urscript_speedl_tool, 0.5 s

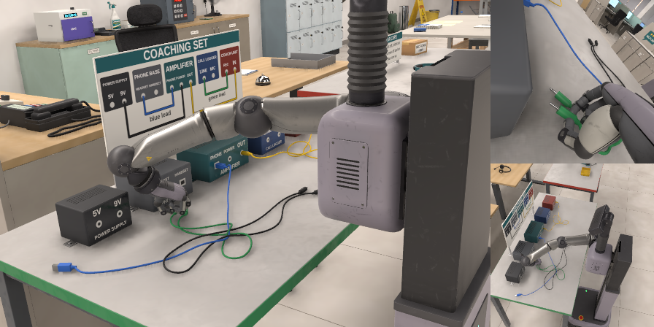R -198 537 1170, -4 96 26, 98 0 18, 0, tips 14 31 89, 16 48 91, 5 33 54, -8 34 52. Base. Camera 546, -2 34 94, 100 6 0

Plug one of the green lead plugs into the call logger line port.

speedl(in_tool([0.110, 0.176, -0.034, 0.06, 0.00, -0.24]), a=5)
rq_move(255)
set_thumb([0.000, 0.000, 0.000])
set_index([0.000, 0.000, 0.000])
set_middle([0.000, 0.000, 0.000])
set_ring([0.000, 0.000, 0.000])
set_base([0.000, 0.000, 0.000])
